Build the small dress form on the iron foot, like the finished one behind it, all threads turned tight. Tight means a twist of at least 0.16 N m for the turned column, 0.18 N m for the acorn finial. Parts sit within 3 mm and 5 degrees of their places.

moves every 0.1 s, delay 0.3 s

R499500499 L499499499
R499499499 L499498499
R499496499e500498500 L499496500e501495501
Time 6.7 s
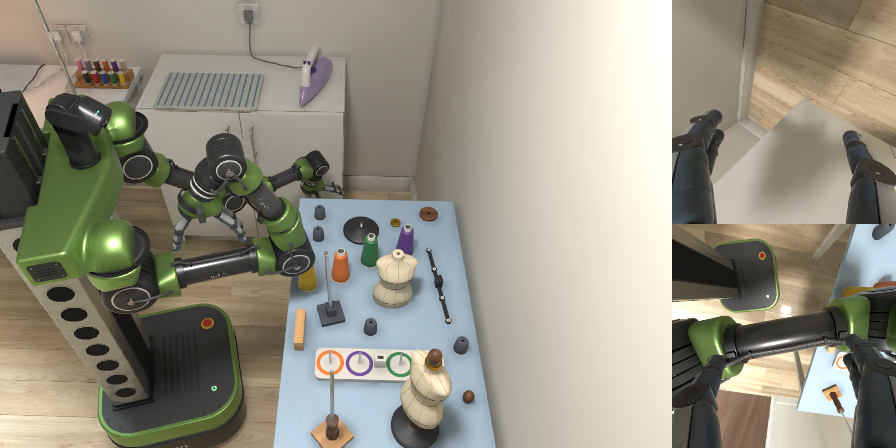C547 R431723443500600499597500525126t500425646i512574647m488574647e474748456 L491870624539588527413545482126t500575645i512426647m488426647e411808566

R499492499e500494500 L500492500e501491501
R499488499e500490500 L500487500e502486501
R499484499e500486500 L499483499e501482501
R499480499e500482499 L499479499e501478500
R499475499e500478499 L499474499e501474500
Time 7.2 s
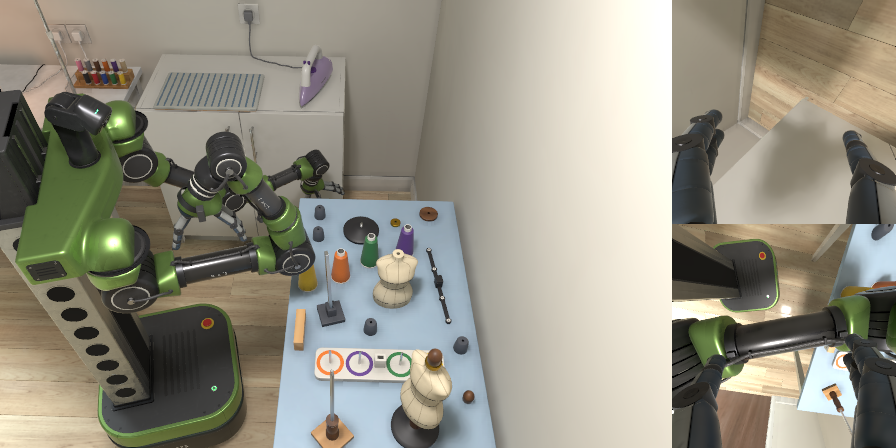C547 R431722443500600499597500525126t500425646i512574647m488574647e474747456 L491869624539588527413545482126t500575645i512426647m488426647e411807566

R499471499e500473500 L499470500e501471501
R499467499e500469500 L499466500e501470501
R499465499e500467500 L499464500e501470501
R499467499e500469500 L499467499e501470500
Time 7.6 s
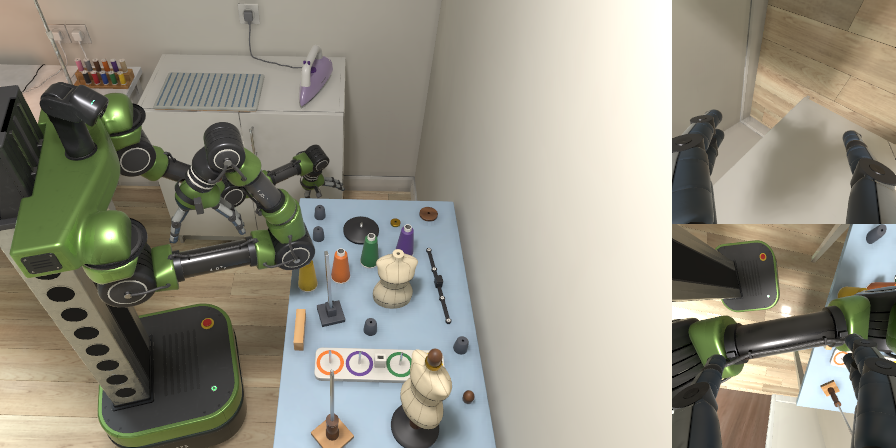C547 R431714443500600499597500525126t500425646i512574647m488574647e474739456 L491861624539588527413545482126t500575645i512426647m488426647e411799566

R499469499e500471500 L500468499e501470500
R499471499e500473500 L500470499e502470500
R499471499e500473500 L500470499e502470501
R499471499e500473500 L499469500e501470501
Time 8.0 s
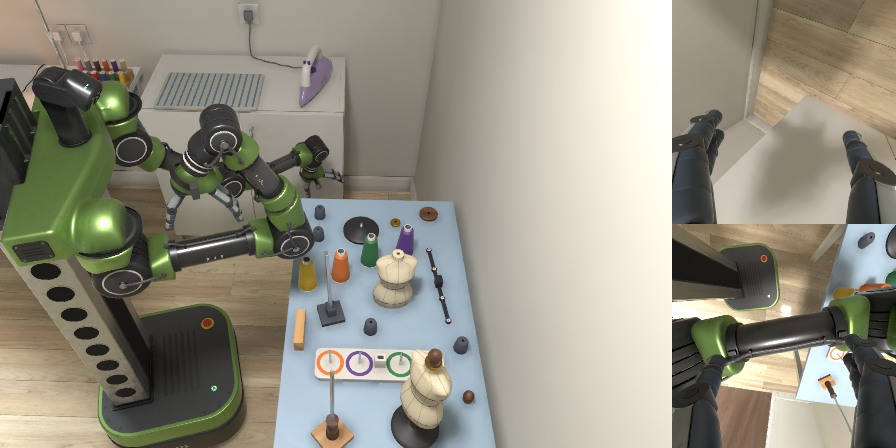C547 R431705443500600499597500525126t500425646i512574647m488574647e474731456 L491852624539588527413545482126t500575645i512426647m488426647e411793566

R499472499e500474500 L499471500e501470501
R499471499e500473500 L499470500e501470501
R499472499e500474500 L499471499e501470500
R499471499e500473500 L500470499e501470500
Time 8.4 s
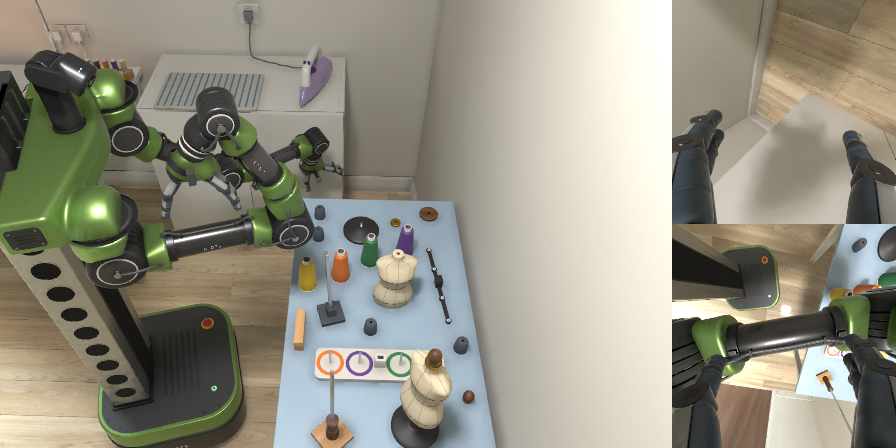C547 R431695443500600499597500525126t500425646i512574647m488574647e474720456 L491842624539588527413545482126t500575645i512426647m488426647e411782566

R499471499e500473500 L499470499e501470500
R499472499e500474500 L499471499e502470501
R499472499e500474500 L499471499e502470501
R499472499e500475500 L499472499e502470501
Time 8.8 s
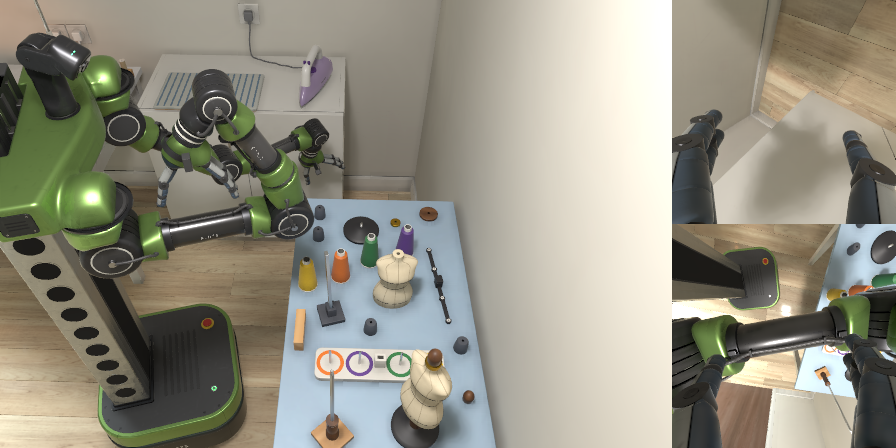C547 R431687443500600499597500525126t500425646i512574647m488574647e474713456 L491834624539588527413545482126t500575645i512426647m488426647e411775566

R499472499e500474500 L500471500e502470501
R499472499e500474500 L500471500e502470501
R499472499e500474500 L499471500e502471501
R499472499e500474500 L499471499e501471500
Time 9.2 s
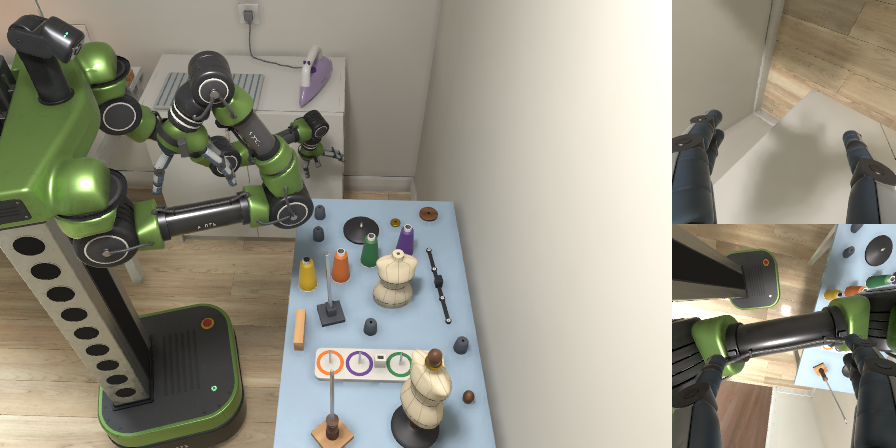C547 R431677443500600499597500525126t500425646i512574647m488574647e474702456 L491824624539588527413545482126t500575645i512426647m488426647e411764566

R498472499e500474499 L499471499e501471500
R498472499e500475499 L499471499e502470500
R498471499e500473499 L499470499e502470501
R499471499e500473499 L499470499e502470501
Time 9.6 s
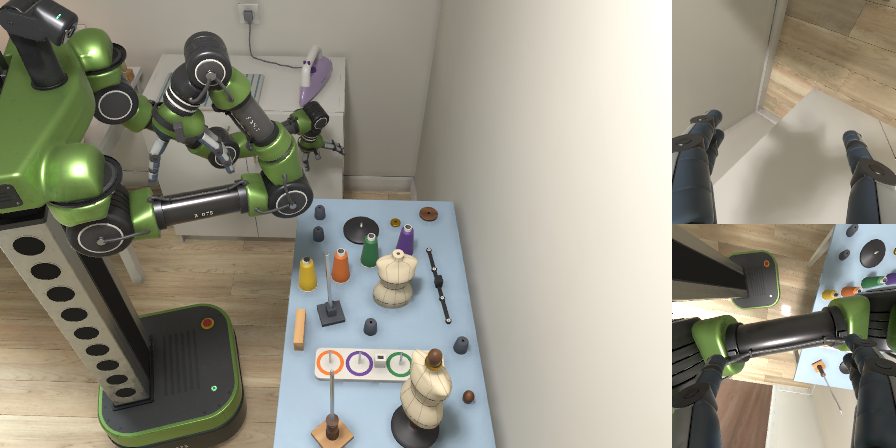C547 R431668443500600499597500525126t500425646i512574647m488574647e474694456 L491816624539588527413545482126t500575645i512426647m488426647e411755566

R499472499e500474499 L499471499e502470501
R499471499e500474499 L499470499e502470501
R499472499e500474499 L499471499e502470501
R499471499e500473499 L499470499e502470501
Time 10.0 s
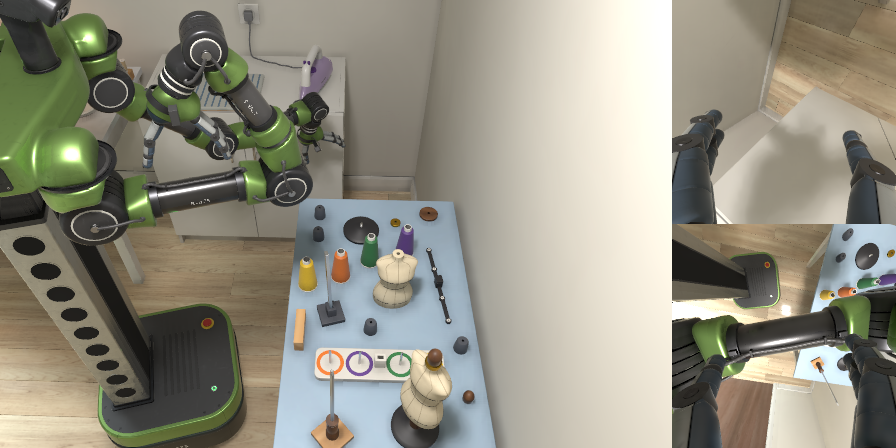C547 R431660443500600499597500525126t500425646i512574647m488574647e474685456 L491807624539588527413545482126t500575645i512426647m488426647e411747566

R499471499e500473499 L499470500e502470501
R499473499e500475499 L499472500e502470501
R499473499e500475499 L499472500e502470501
R499472499e500474499 L499471499e502470501
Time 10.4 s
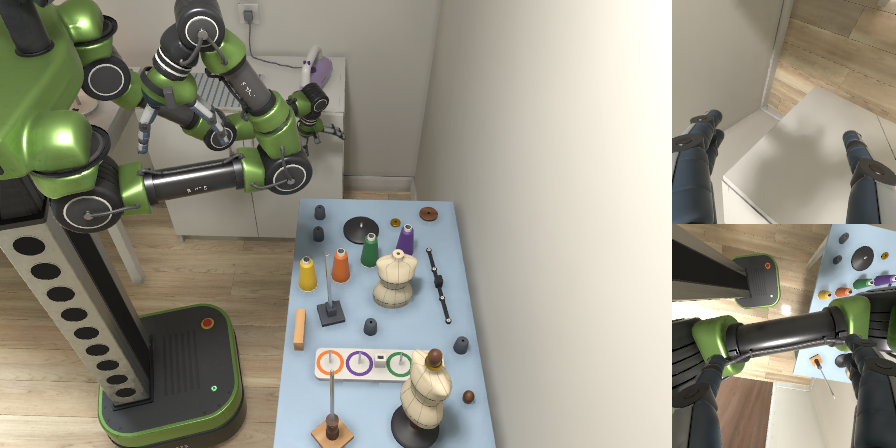C547 R431651443500600499597500525126t500425646i512574647m488574647e474676456 L491798624539588527413545482126t500575645i512426647m488426647e411738566

R499472499e500474499 L500471499e502470501
R498472499e500474499 L499471499e502470501
R498471498e500474499 L499471499e502470501
R498471498e500473499 L499470499e502470501
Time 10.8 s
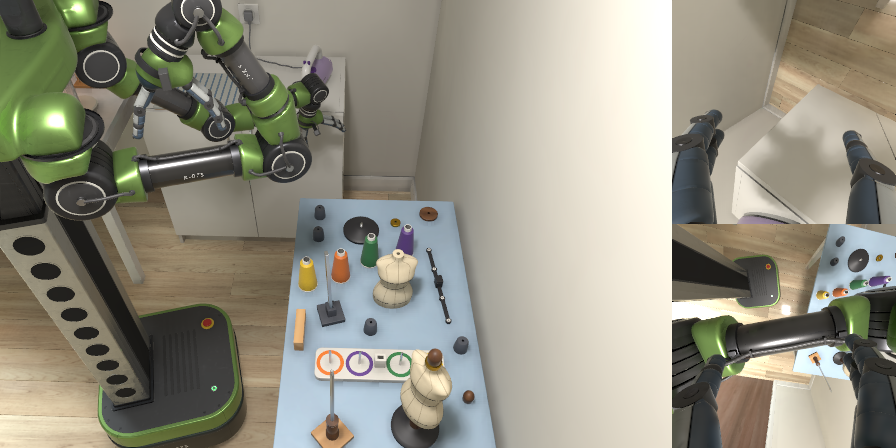C547 R431642443500600499597500525126t500425646i512574647m488574647e474667456 L491789624539588527413545482126t500575645i512426647m488426647e411729566

R499472499e500474499 L499471499e502470501
R499473499e500475500 L499471499e502470501
R499474499e500476500 L499473499e502470501
R499476499e499479499 L499475499e502470501
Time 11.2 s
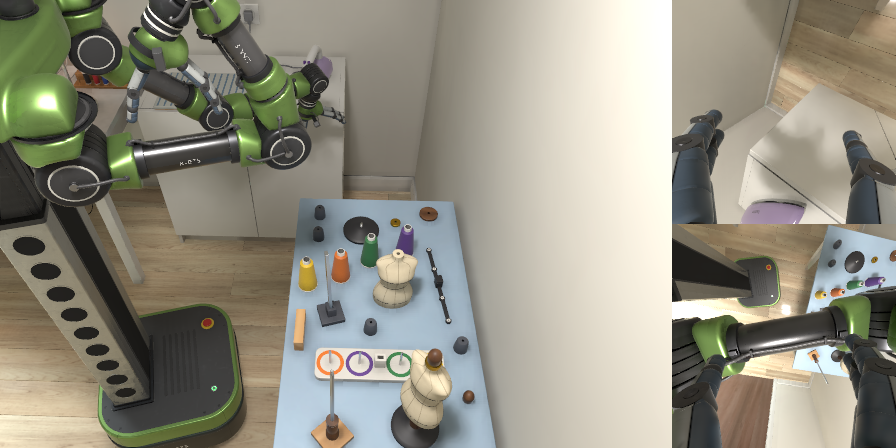C547 R431633443500600499597500525126t500425646i512574647m488574647e474658456 L491781624539588527413545482126t500575645i512426647m488426647e411720566

R499480499e499482499 L499479499e502472501
R499484499e499486499 L499483499e502477501
R499489499 L499488499e502484501
R499493499
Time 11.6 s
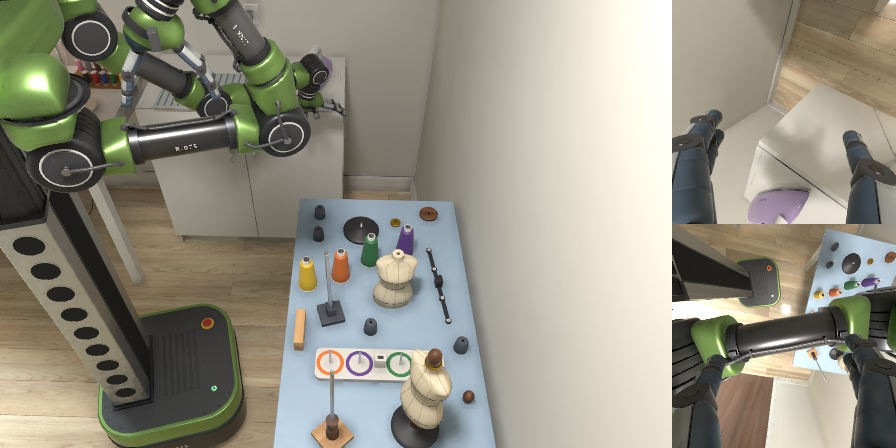C547 R431626443500600499597500525126t500425646i512574647m488574647e474651456 L491773624539588527413545482126t500575645i512426647m488426647e411712566

hold
hold
hold
hold
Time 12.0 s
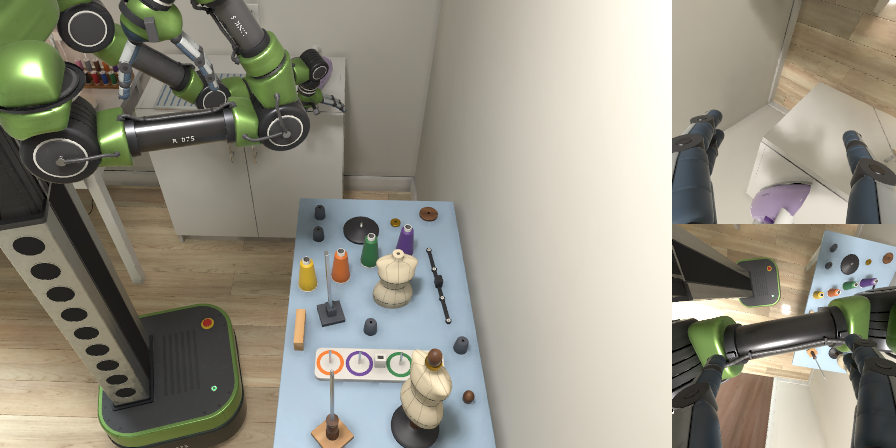C547 R431624443500600499597500525126t500425646i512574647m488574647e474649456 L491771624539588527413545482126t500575645i512426647m488426647e411708566

R498499498 L491497504501502501500
L482497509503505503500
L469496517505509505500
L460495523507512506500
L451494528508514507500
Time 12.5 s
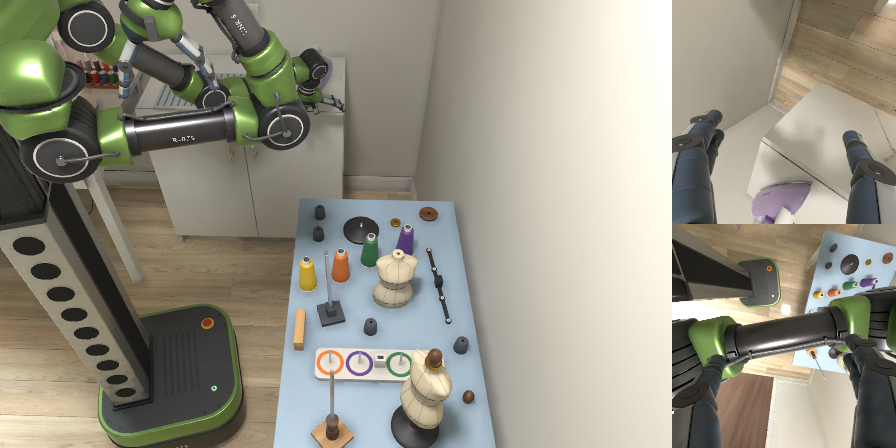C547 R431623443500600499597500525126t500425646i512574647m488574647e474648456 L490770625539588527412545483126t500575645i512426647m488426647e411708566

L445493531509515508500
L441492531509516508500
L440492531510516508500
L442492529510516508500
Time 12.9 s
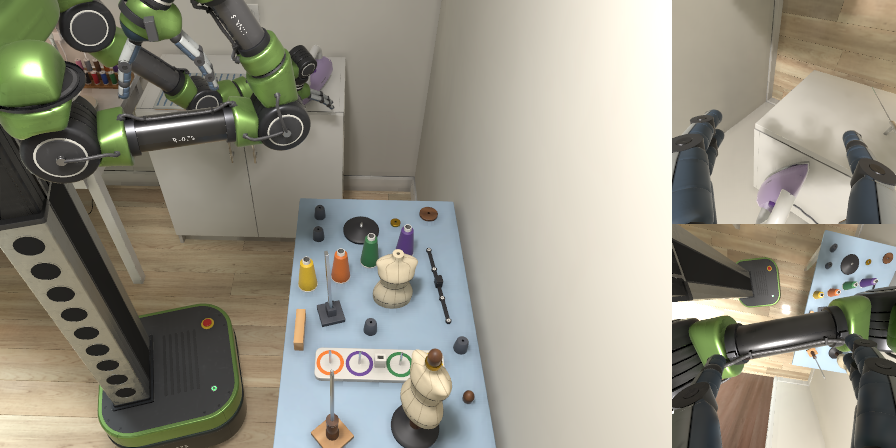C547 R431623443500600499597500525126t500425646i512574647m488574647e474648456 L476769633537589528408539499126t500575645i512426647m488426647e402715566

L446492527510514508500
L454493522508512507500
L463494517507509505500
L476496511504506503500
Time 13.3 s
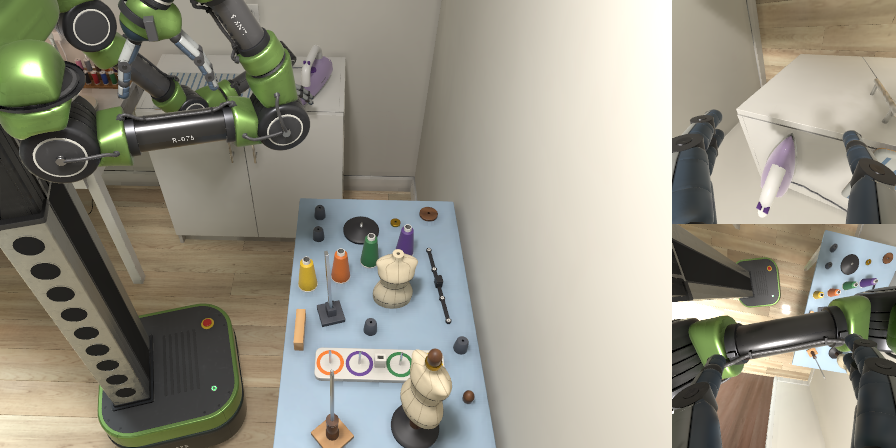C547 R431623443500600499597500525126t500425646i512574647m488574647e474648456 L458767643535589531407530519126t500575645i512426647m488426647e391720564

hold
hold
hold
hold
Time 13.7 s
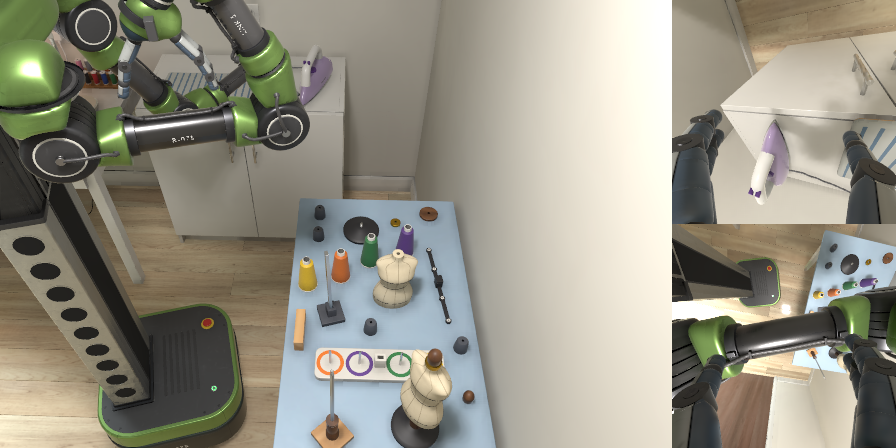C547 R431623443500600499597500525126t500425646i512574647m488574647e474648456 L449766648534588533407525528126t500575645i512426647m488426647e386723562

hold
hold
L499498498
L499497498
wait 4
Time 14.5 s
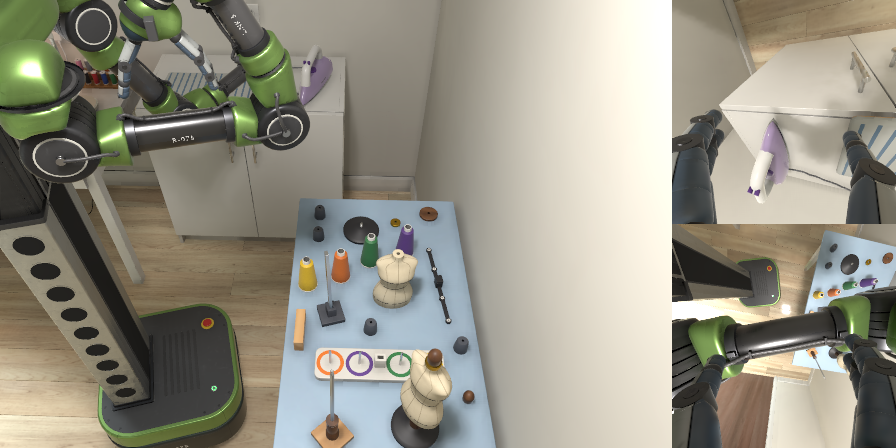C547 R431623443500600499597500525126t500425646i512574647m488574647e474648456 L448765648533588533407524529126t500575645i512426647m488426647e386723562

L499499499 B502504494
B505510483
B509517470
B513524458
B518531448
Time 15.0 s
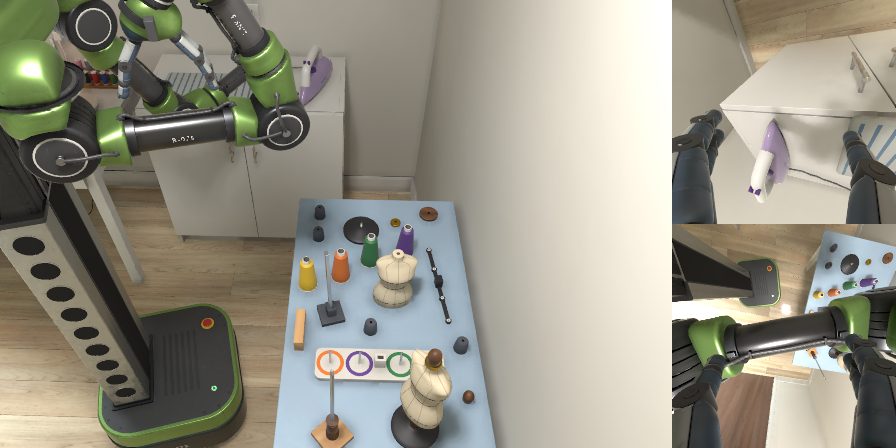C547 R431623443500600499597500525126t500425646i512574647m488574647e474648456 L449765647534588533407524529126t500575645i512426647m488426647e387723563

B521536438
B523539431
B525542425
B527544421
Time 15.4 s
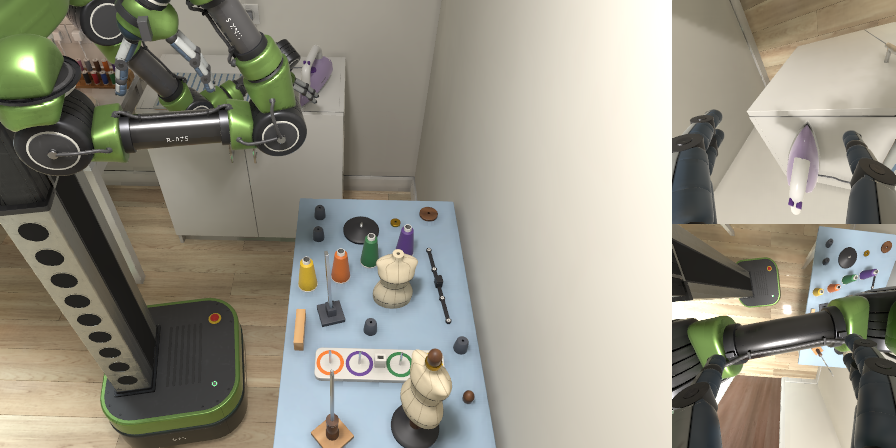C547 R430623444500600499599500514126t500425646i512574647m488574647e474649452 L471765645537588529411524539126t500575645i512426647m488426647e399723568

B528545419
B527545420
B526543423
B524541428
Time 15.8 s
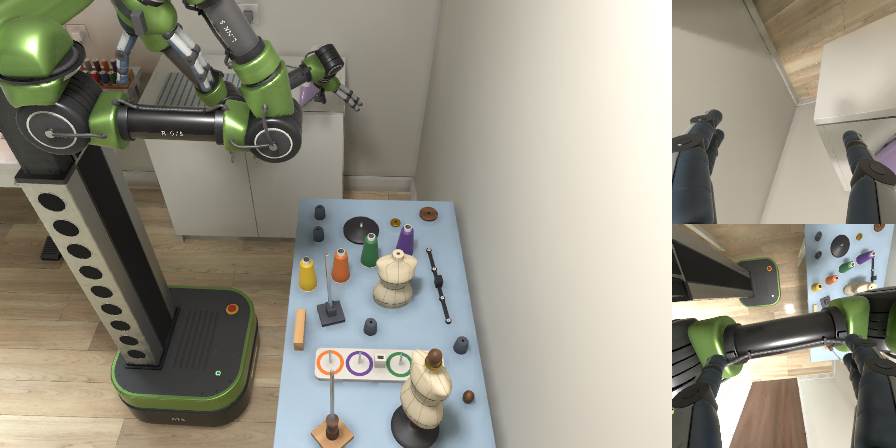C547 R428623448500600499600500492126t500425646i512574647m488574647e473649446 L511765636542588520422524557126t500575645i512426647m488426647e425723575

B522537435
B519532443
B515526452
B511521464
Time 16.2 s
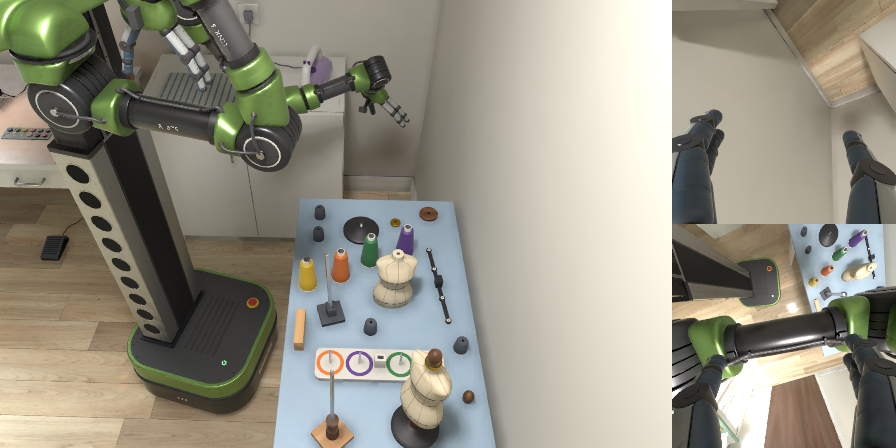C547 R428623452500600499595500468126t500425646i512574647m488574647e470648438 L554765614546588509438524575126t500575645i512426647m488426647e458723576

B507514476
B504507489
hold
hold
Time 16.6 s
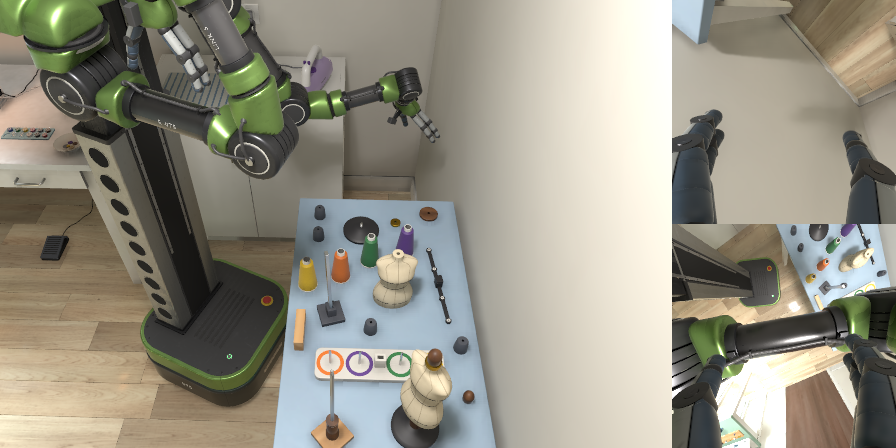C547 R427623453499600499590500457126t500425646i512574647m488574647e468648435 L573765599547588504447524582126t500575645i512426647m488426647e470723574

hold
hold
hold
R502502497504501503500t500502500i500498500m500498500
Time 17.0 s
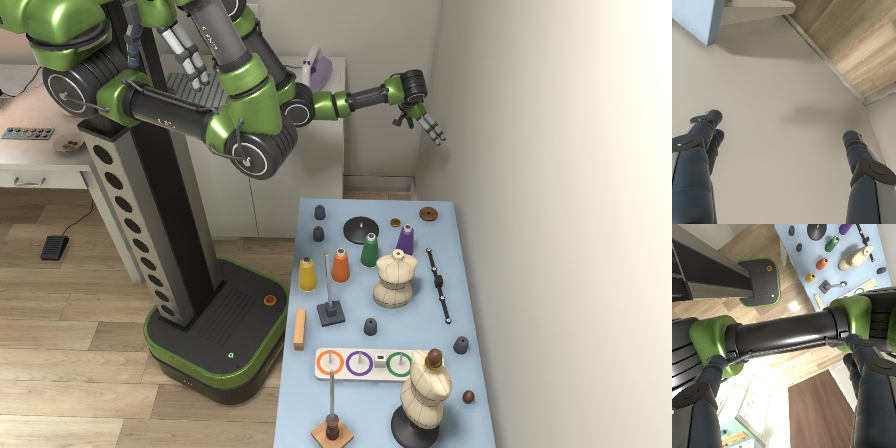C547 R427623454500600499589500455126t500425646i512574647m488574647e468648435 L575765596547588503449524583126t500575645i512426647m488426647e472723573

R504505494509502507500t500511500i500489500m500489500
R508509488517504511500t500512500i500488500m500488500
R511513483523505514500t500511499i500490499m500490499
R514517479528507515500t500510499i500490499m500490499
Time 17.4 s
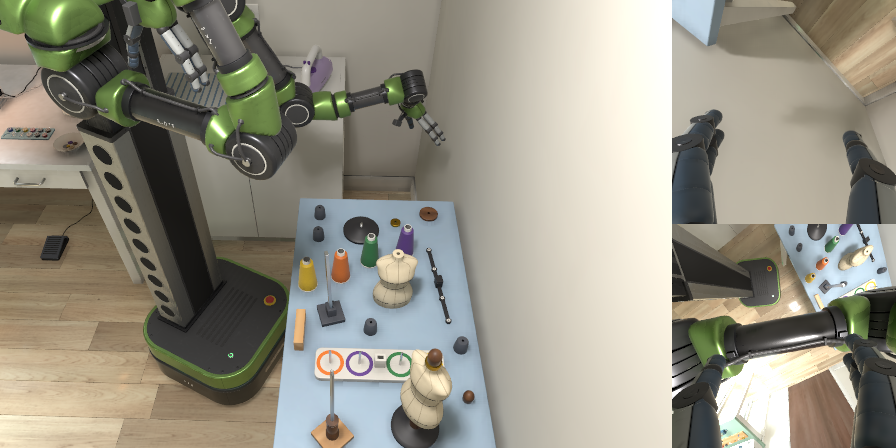C547 R428623454498600501589502455126t500427646i512572647m488572647e467651434 L575765597547588503449524583126t500575645i512426647m488426647e472723573

R515519477531508515500t500511500i500489500m500489500
R516520477533509513500t500512500i500488500m500488500
R515521477534510511500t500512500i500488500m500488500
R515522476535511509500t500512500i500488500m500488500
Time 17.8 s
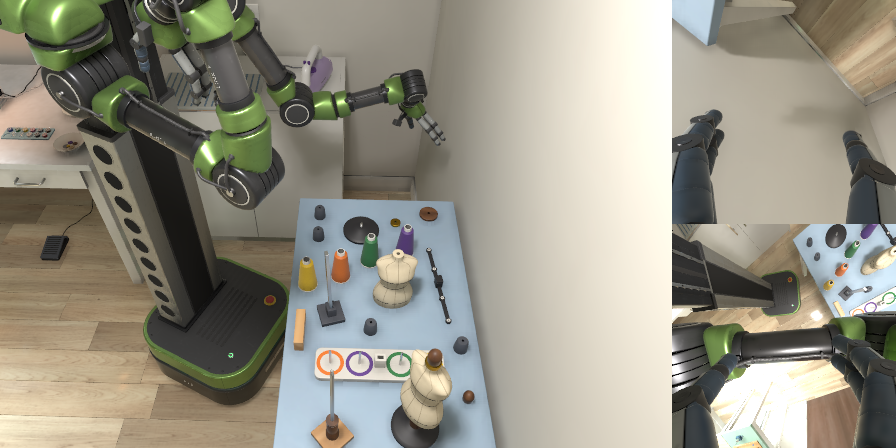C547 R431627450486597521586523453100t500441645i512558647m488558647e460662426 L575765597547588503449524583126t500575645i512426647m488426647e472723573

R514522476535513508500t500512500i500488500m500488500
R514523475535514506500t500512500i500488500m500488500
R514523475535515505500t500503500i500498500m500498500
R513524475535515504500t500512498i500491499m500491499
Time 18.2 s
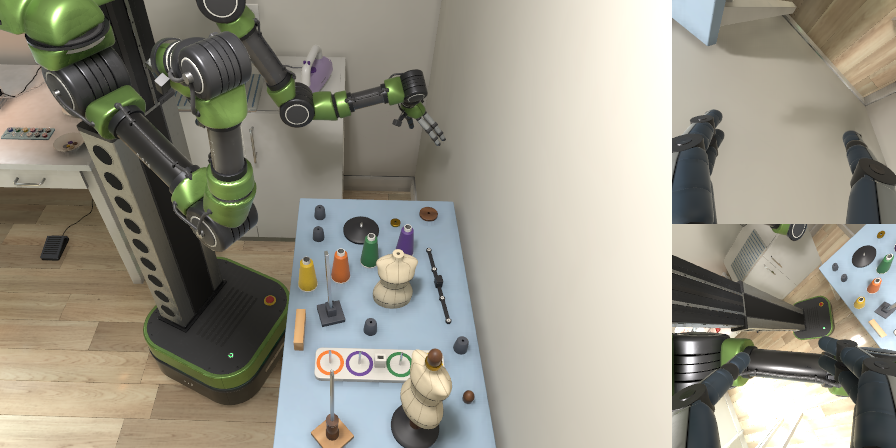C547 R436634443477577560575553460067t500457645i512542647m488542647e442685417 L575765597547588503449524583126t500575645i512426647m488426647e472723573

R513525475534516503500t500502500i500498500m500498500
R512525476534517502500t500512498i500490499m500490499
R512526476533518502500t500499501i500498501m500498501
R512526475532519501500t500507499i500494499m500494499
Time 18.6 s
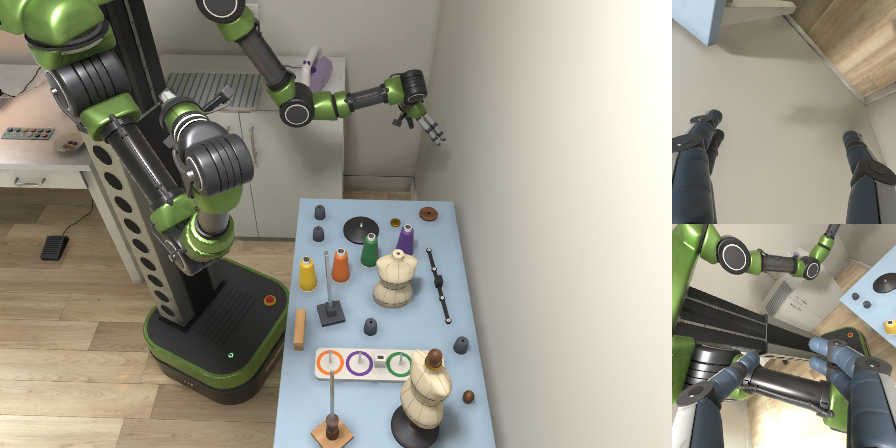C547 R441640436484547587565571473046t500469645i512532646m488532646e428700418 L575765596547588503449524583126t500575645i512426647m488426647e472723573

R512527475532520501500t500496501i500502500m500502500
R512528474531522501500i500502500m500502500
R512529474531522502500
R512530473530523502500
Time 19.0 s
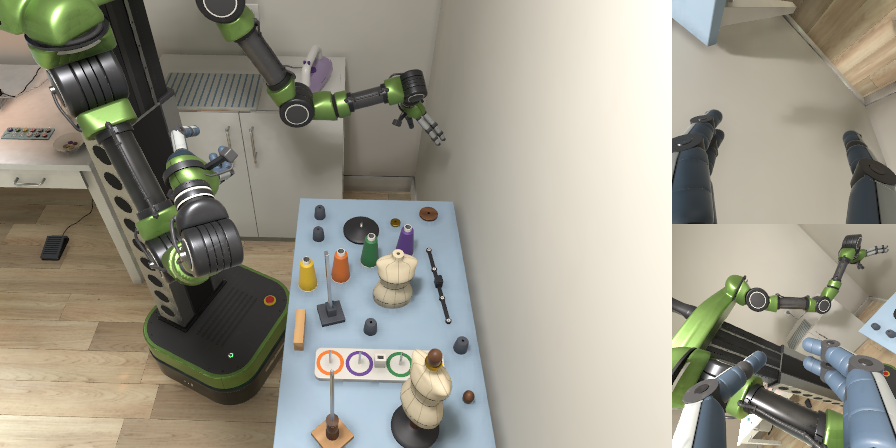C547 R446647429502513599560579489036t500474645i512527646m488527646e415713424 L575765596547588503449524583126t500575645i512426647m488426647e472723573

R512530473530524502500
R512532473529524503500
R512533473529525504500
R512535472528525506500
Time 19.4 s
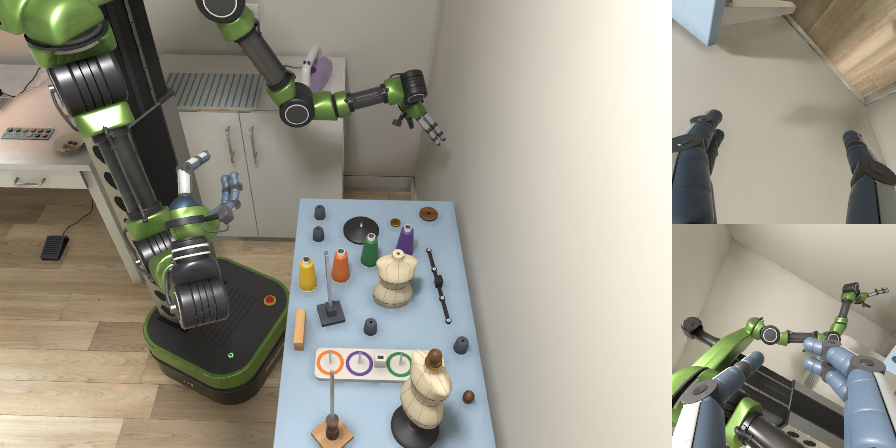C547 R451655420525480595557582503043t500469645i512529646m488529646e404722434 L575765596547588503449524583126t500575645i512426647m488426647e472723573

R511536472528525507500
R511538471527525508500
R511539471527525509500
R510541470527525511500
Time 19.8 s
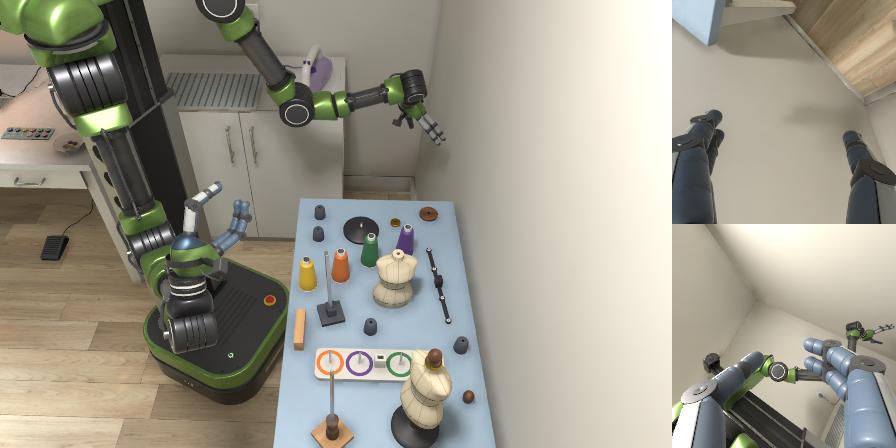C547 R455665411550454574555582514043t500469645i512530646m488530646e395728447 L575765596547588503449524583126t500575645i512426647m488426647e472723573

R509543470527525512500
R508546470526524514500
R508548471526523515500
R507549471526522517500
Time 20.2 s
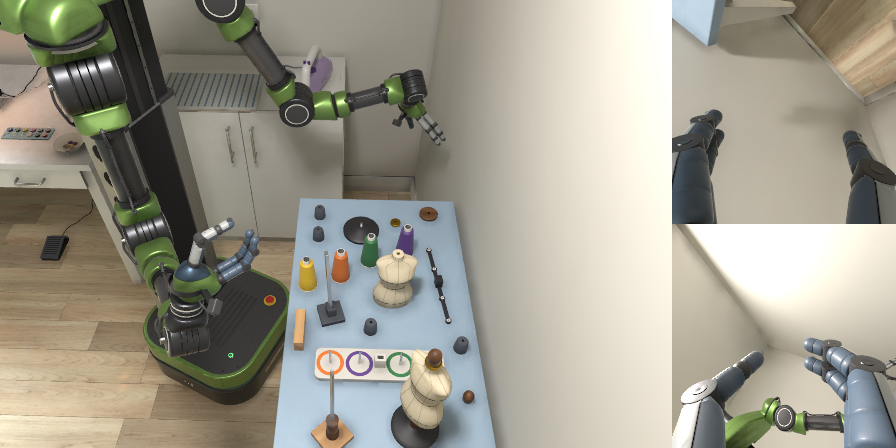C547 R459675403568444547552582522043t500469645i512530646m488530646e389731456 L575765596547588503449524583126t500575645i512426647m488426647e472723573

R506550471527521518500
R504552472527519519500
R503553473527518520500
R502555475527517521500
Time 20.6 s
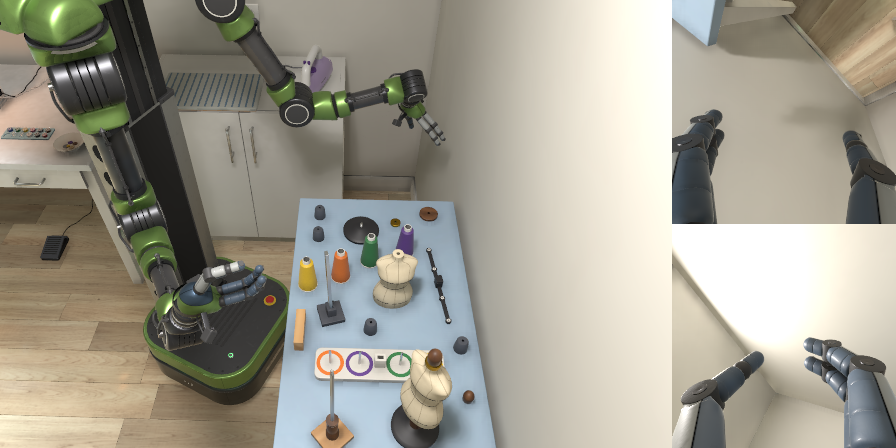C547 R463690392585448512546582533043t500469645i512530646m488530646e383732468 L575765596547588503449524583126t500575645i512426647m488426647e472723573

R501555476528515521500
R500557478529514522500
R499557480529512522500
R499557482530511521500
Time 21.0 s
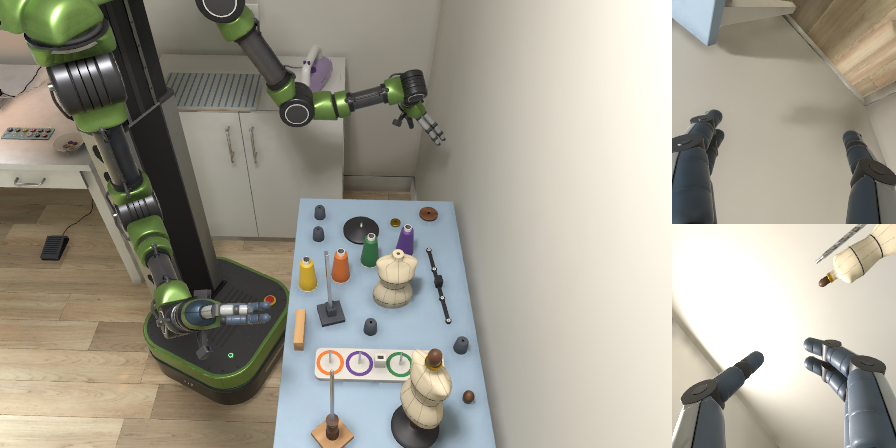C547 R465706383593468481537579549043t500469645i512530646m488530646e378732477 L575765597547588503449524583126t500575645i512426647m488426647e472723573

R499556484530510521500
R500555486531509521500
R502555488532507521500
R505553489532506520500
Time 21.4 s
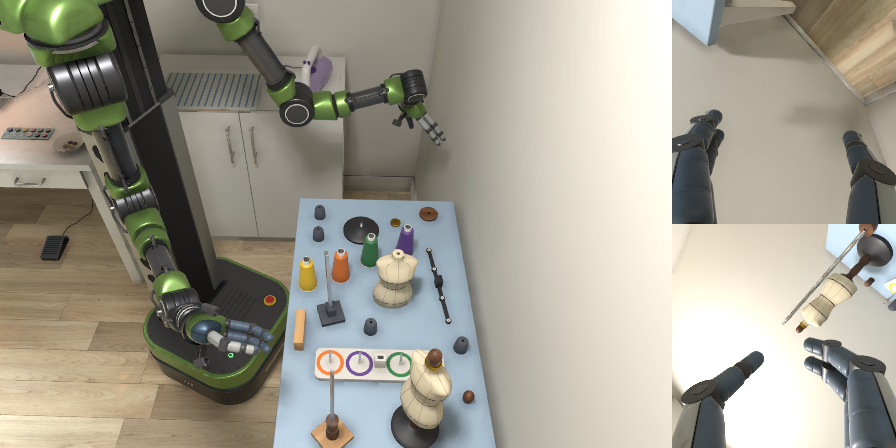C547 R466727375593503462527567570043t500469645i512530646m488530646e375732483 L575765597547588503449524583126t500575645i512426647m488426647e472723573

R508553489532506520500
R512552488531506521500
R518550487530505522500
R525548486529504524500
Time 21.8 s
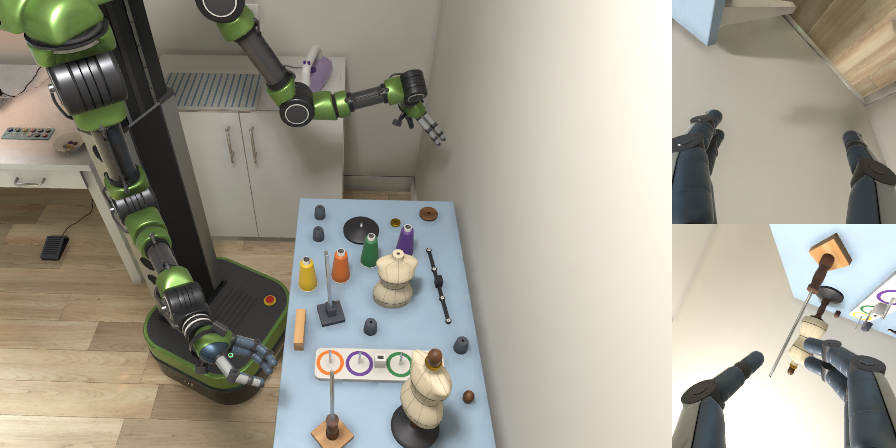C547 R467745371585535462520545587043t500469645i512530646m488530646e377732479 L575765597547588503449524583126t500575645i512426647m488426647e472723573

R533546486527502526500
R539542486524500528500
R541536486520498528500
R536526490515497524500
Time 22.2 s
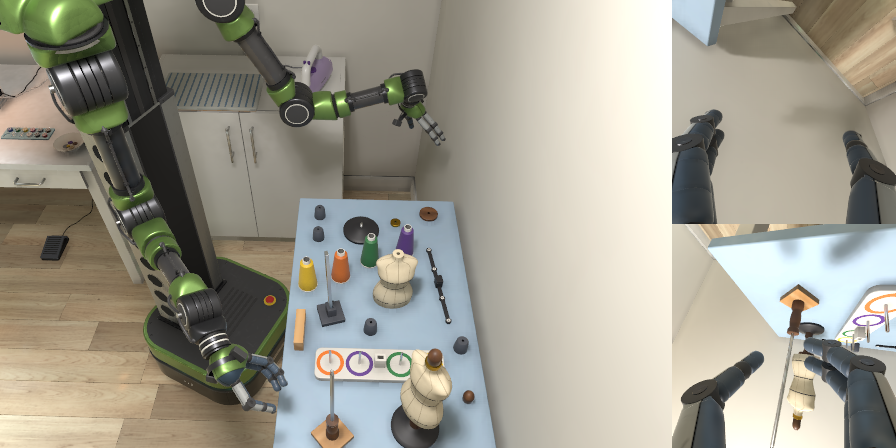C547 R472760367574561472517523596043t500469645i512530646m488530646e383732470 L575765597547588503449524583126t500575645i512426647m488426647e472723573

R527517493510497519500
R517509497506498513500
R510505498504499508500
hold
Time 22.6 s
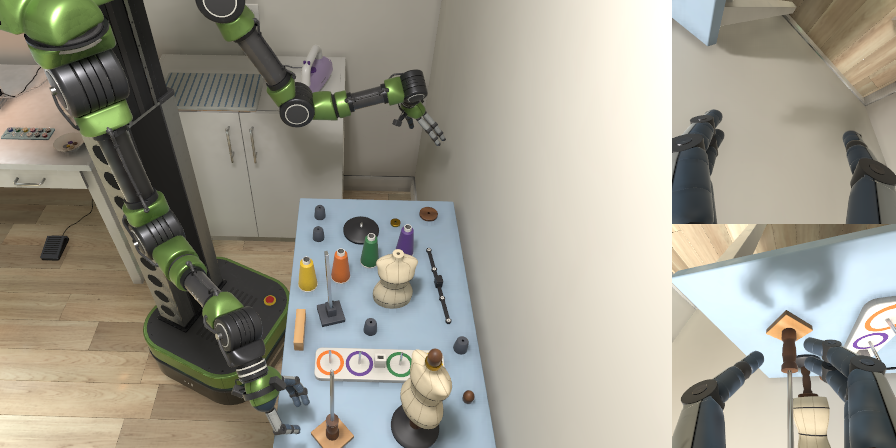C547 R485774363551586491512503599043t500469645i512530646m488530646e402727449 L575765596547588503449524583126t500575645i512426647m488426647e472723573

R502501500501500502500
hold
hold
hold
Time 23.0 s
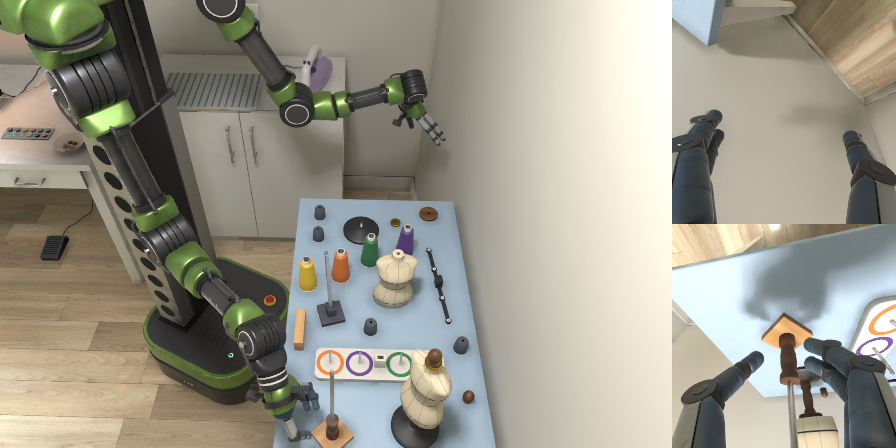C547 R489776363543590496510500599043t500469645i512530646m488530646e406725445 L575765596547588503449524583126t500575645i512426647m488426647e472723573

hold
hold
R498499500
R497499500
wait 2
